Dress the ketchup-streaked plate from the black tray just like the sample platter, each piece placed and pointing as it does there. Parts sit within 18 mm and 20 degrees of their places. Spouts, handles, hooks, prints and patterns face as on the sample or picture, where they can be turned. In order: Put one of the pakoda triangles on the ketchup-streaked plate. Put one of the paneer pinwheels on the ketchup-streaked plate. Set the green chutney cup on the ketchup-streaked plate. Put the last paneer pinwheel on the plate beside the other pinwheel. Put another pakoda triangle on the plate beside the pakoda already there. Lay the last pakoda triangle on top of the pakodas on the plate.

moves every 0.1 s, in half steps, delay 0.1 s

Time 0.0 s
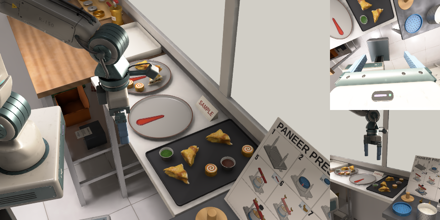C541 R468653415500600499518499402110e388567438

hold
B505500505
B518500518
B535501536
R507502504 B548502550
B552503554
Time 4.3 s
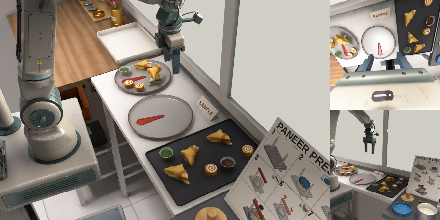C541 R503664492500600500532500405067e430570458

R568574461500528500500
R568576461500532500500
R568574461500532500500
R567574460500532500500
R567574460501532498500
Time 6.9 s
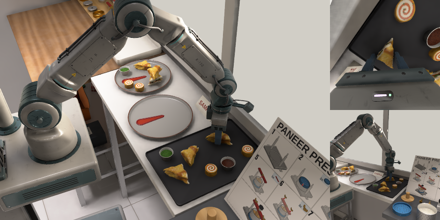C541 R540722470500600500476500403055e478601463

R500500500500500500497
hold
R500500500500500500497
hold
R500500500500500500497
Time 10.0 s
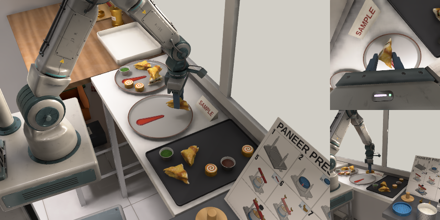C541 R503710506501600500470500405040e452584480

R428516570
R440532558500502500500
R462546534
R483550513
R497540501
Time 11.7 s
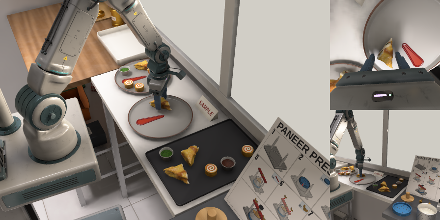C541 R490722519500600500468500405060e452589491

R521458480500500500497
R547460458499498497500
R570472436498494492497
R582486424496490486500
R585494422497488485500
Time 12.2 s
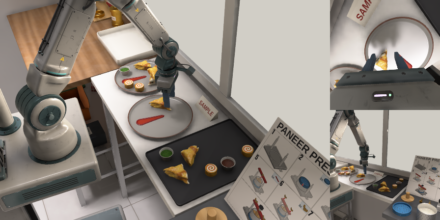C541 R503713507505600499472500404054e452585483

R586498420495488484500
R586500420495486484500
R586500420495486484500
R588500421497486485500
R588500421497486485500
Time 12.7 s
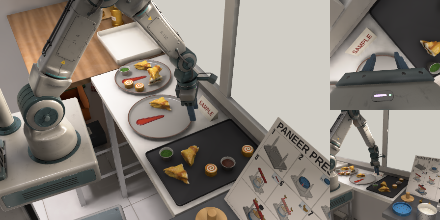C541 R525713487519598497483500401054e460587474

R585500422498486487500
R585500424499486493500
R585498422501486498500
R584500421500486500500
R582500424500488500500
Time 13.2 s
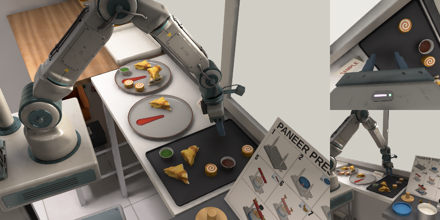C541 R544713469524597499495500400054e469592462

R578500427501490498500e542536434
R569500435501494498500e535534442
R552500449
R532500472
R516498488
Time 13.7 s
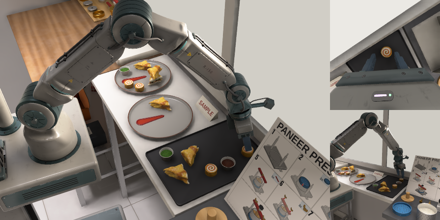C541 R561713452524597500501500400054e479601447

hold
hold
hold
hold
hold
R500516500500500500497
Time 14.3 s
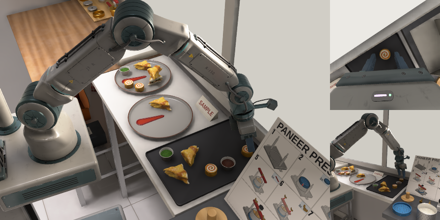C541 R562713452524597500501500400054e479601447

R500532500
R500544500500500500497
R503544499
R500536500500500500497
R500524500
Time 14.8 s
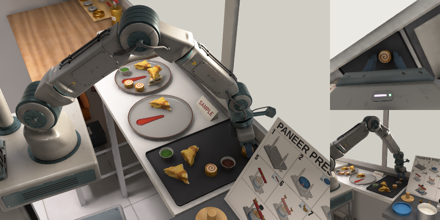C541 R562721452524597500501500400045e483605447

hold
R500502500
R500500500
R500500500500500500497
hold
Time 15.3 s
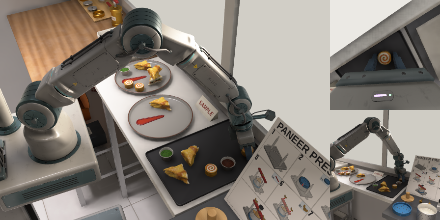C541 R562723452524597500501500400042e484607447

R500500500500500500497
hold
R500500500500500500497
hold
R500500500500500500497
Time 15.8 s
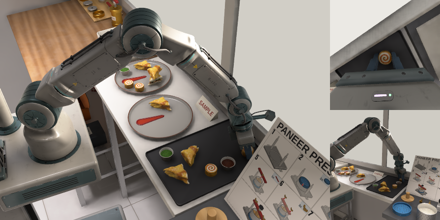C541 R562723452524597500501500400036e484607447

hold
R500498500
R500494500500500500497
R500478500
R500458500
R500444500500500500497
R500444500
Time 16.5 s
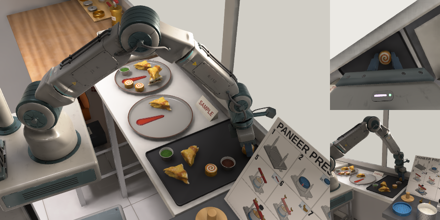C541 R562719452524597500501500400035e482604447

R500458500500500500507
R500480500500500500507
R500496500
hold
R500500500500500500507
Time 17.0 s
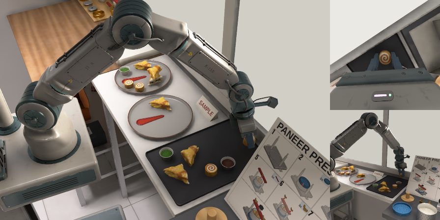C541 R562711452524597500501500400034e479600447

hold
hold
R480500507500502500500
R457500515500508500500
R430498527500522500500
R412498533499538502500
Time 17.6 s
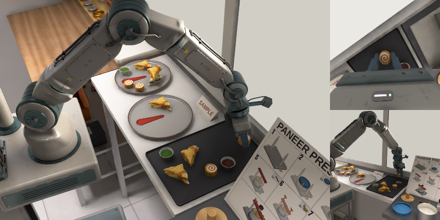C541 R557711454525597499497500400033e477598448

R401500536499554502507
R400500535499564502500
R400500535499570502500
R401500533499572502500
R400500535499570502507
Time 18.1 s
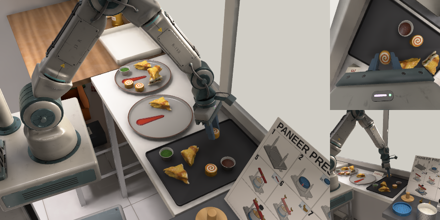C541 R530711464520597486443500418032e461587472

R400500535499570502500
R400500535499570502500
R399500537499570502500
R398500539500568500500e442490545
R398504539500562500500e443490536
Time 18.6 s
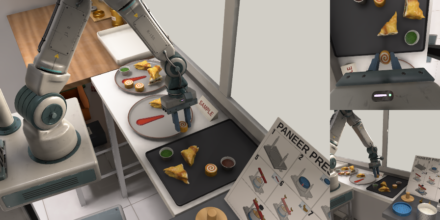C541 R507711472510597478408500460031e449585486

R404516535500546500500
R418530532499528502500
R447544521499512502500
R477550508
R496542500
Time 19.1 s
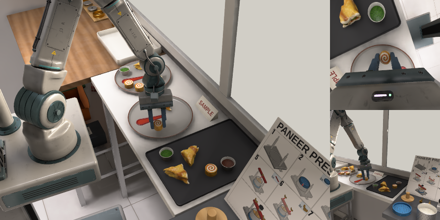C541 R487719480503597475401500488031e441587497

R500528500
hold
R500504500
hold
hold
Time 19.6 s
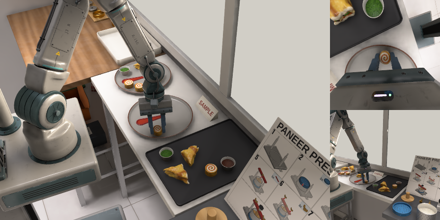C541 R487723480503597476401500487031e443589498

hold
R500500500500502500517
hold
R500500500500500500500
hold
R500488500
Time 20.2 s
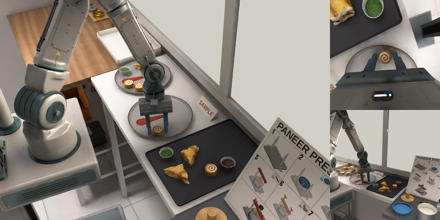C541 R487723480503597476401500488048e443589498

R501470498
R503456486504508500516
R508454461510520499500
R514464434519538499500
R521480418526556499500
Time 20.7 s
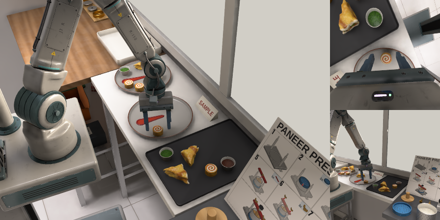C541 R488714473500598482400501501064e441582487

R522492412530564496500
R522498412525566493500
R520498420515554494500
R515500437505534498500
R511500460500516500500
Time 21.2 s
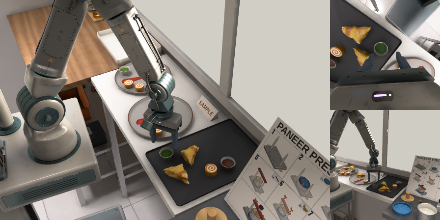C541 R493713454500600500411500546064e449580470

R504500481500504500500
hold
R500500500
hold
hold
hold
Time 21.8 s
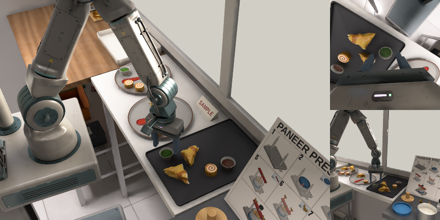C541 R494713450500600500413500549064e451580468

R499514502500500500497
R500526504
R500536504500500500497
R500536504
R499530502500500500497
R500520500
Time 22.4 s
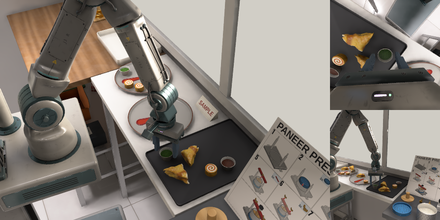C541 R494720451500600500413500549055e458584468

R500510500500500500497
hold
hold
R500500500500500500497
hold
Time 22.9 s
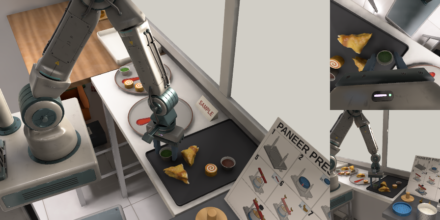C541 R494722451500600500413500549052e459585467

R500500500500500500497
hold
R500498500500500500497
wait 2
R500496500
R500490500
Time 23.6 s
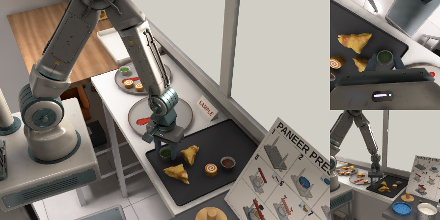C541 R494722451500600500413500549045e459585468

R500468500
R500450500
R500442500
R500450500
R500470500
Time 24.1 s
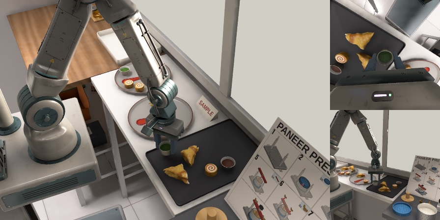C541 R494712451500600500413500549045e449579468

R500488500
hold
hold
hold
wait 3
R491500520500490500500
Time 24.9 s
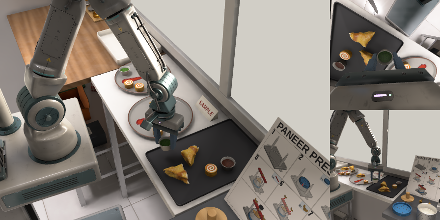C541 R494709451500600500413500549045e448578468

R484500541500478500500
R477500553500458500500
R478500552500440500500
R480500544500430500500
R483500539501428498500
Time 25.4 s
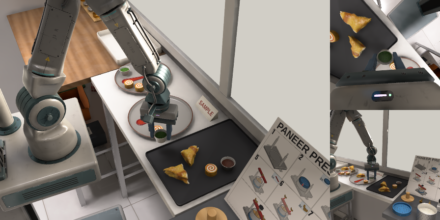C541 R489710463500600500401500512045e443577470

R485500535501428498500
R486500533502428501500
R486498533502428501500
R485498535500430500500
R485498535500430500500
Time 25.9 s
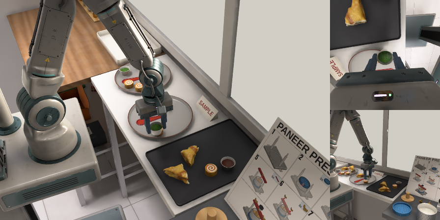C541 R486709471500600500413500451045e441575468

R485500535500428500500
R485500535500428500500
R483500534500428500500
R485500535500430500500
R486500533502430501500
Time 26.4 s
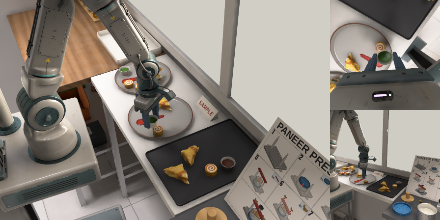C541 R482710479500600500454500411045e440575468

R485500535502428501500
R483498534500428500500
R485498535500428500500
R485500535500428500500
R486500533500428500500
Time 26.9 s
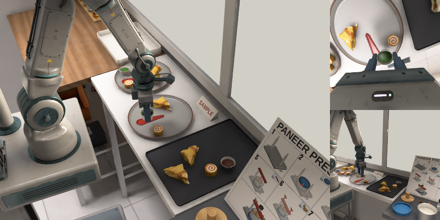C541 R478710489500600500521500402045e440575468

R485500535500430500500
R485500535502430501500
R485500535503430499500
R484500537503428499500
R481504542500430500500
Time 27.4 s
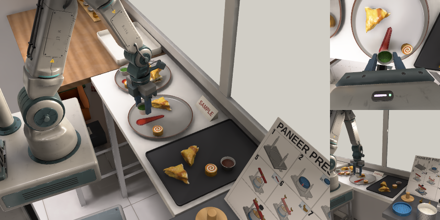C541 R474710498500600501575500434045e441575468

R478516552500438500500
R475528557500450500500
R480542544500472500500
R490550522500490500500
R497544505
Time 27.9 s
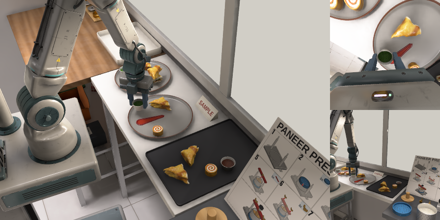C541 R469716509500600500593500464045e445579475

R500528500
R498512499
hold
hold
hold
hold
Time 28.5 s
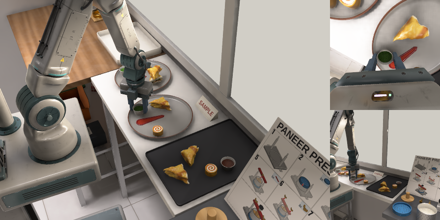C541 R469722509500600500593500464045e449583480

R500500500500500500512
hold
hold
hold
R502488497
R506468494
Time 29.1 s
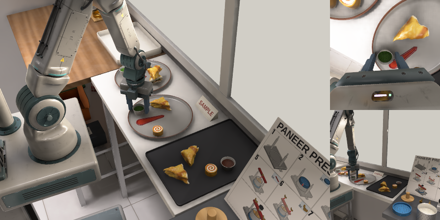C541 R469721509500600500593500464057e448582480

R520456477500502500500
R542460450500508500497
R561474424500518500500
R570488413500528500500
R571496411500536500500
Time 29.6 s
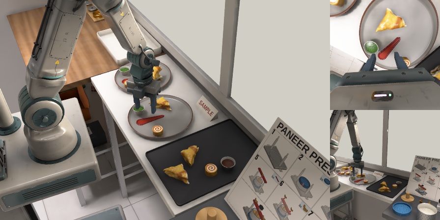C541 R480713495500600500589500454054e447578467

R571500411500540500500
R571500411500540500500
R570500413498540499500
R570500413498540499500
R570500413500540500500
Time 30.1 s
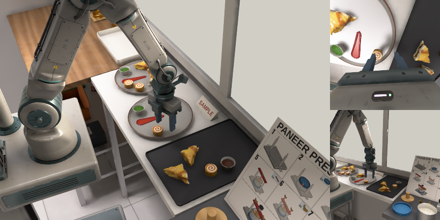C541 R498713473500600500567500426054e454580457

R570500413500540500500
R570500413500540500500
R570502413498540499500
R571502411498540499500
R571500411500536500500
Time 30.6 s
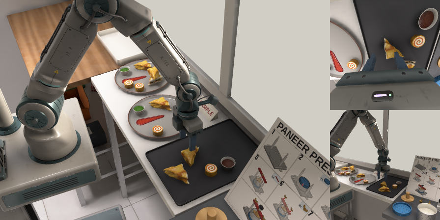C541 R514713453500600500541500409054e460584450

R570500413500530500500
R562500423500520500500
R548500440499512497500
R531500462
hold
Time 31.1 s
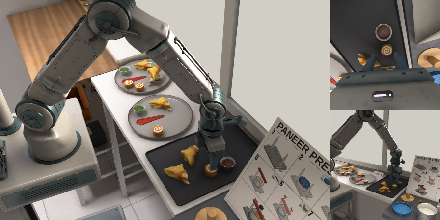C541 R529713434500600500522500402054e468590442

R504500498500500500500
hold
hold
R500516500500500500497
R501530503
R501544503500500500497
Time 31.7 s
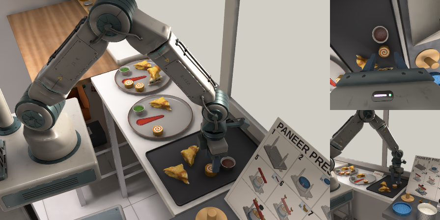C541 R529715433500600500522500402051e471593441

R501544503
R499536502500500500497
R499524502
hold
hold
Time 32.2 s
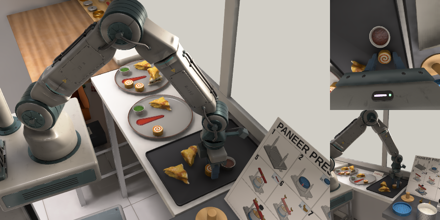C541 R530723433500600500522500402045e475596440

hold
R500500500500500500497
hold
R501500498500500500497
hold
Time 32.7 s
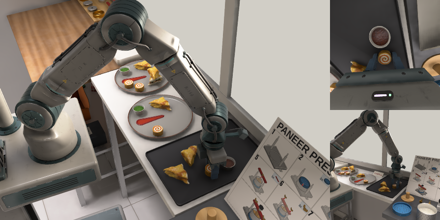C541 R530724433500600500522500402042e475597440

R500500500500500500497
hold
R500500500500500500497
hold
R500498500
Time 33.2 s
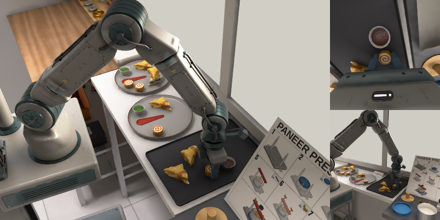C541 R530724433500600500522500402036e475597440

R500494500500500500497
R500480500
R500458500
R500444500500500500497
R500444500
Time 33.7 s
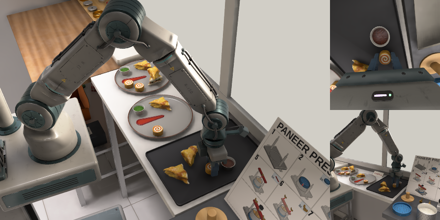C541 R530718433500600500522500402033e471593441

R500460500
R500480500500500500497
hold
hold
hold
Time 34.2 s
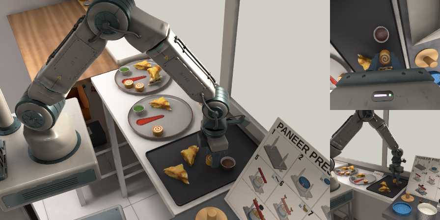C541 R530711433500600500522500402031e468590441

R484500516
R465500533
R442498557500498500500
R428498570500496500497
R418500580500496500500
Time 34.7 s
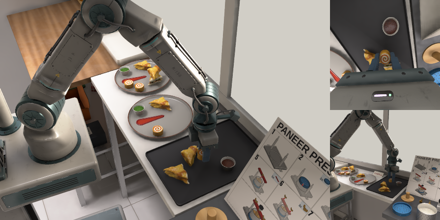C541 R522711441500600500522500402031e465587444

R415500581499496502500
R414500582499496502500
R417498582500494500500
R416498583
R415498581502496501500
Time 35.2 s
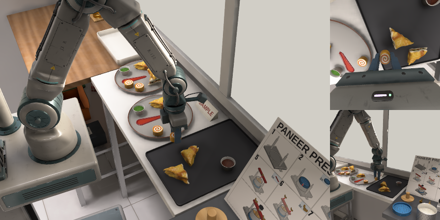C541 R499711464501600500527500404030e452579456

R415500581501496503500
R418504580499494502500
R422514577
R429528568
R455544543
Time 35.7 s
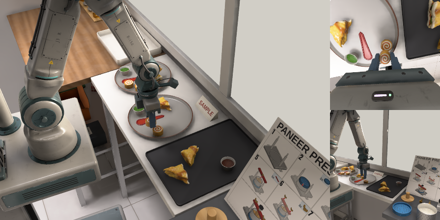C541 R478714484500600499529499404030e444576467

R479552520
R494544506
R497528501
R500514500
hold
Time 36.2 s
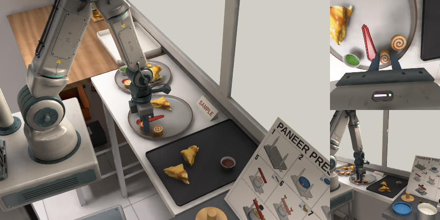C541 R475723487500600500530500404030e450581473

hold
R500498500
hold
hold
R500500500500500500518
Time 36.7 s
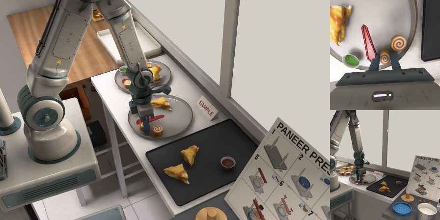C541 R476723487500600500530500404030e451581473

hold
hold
hold
R501496498
R501478498
R502460492500500500516
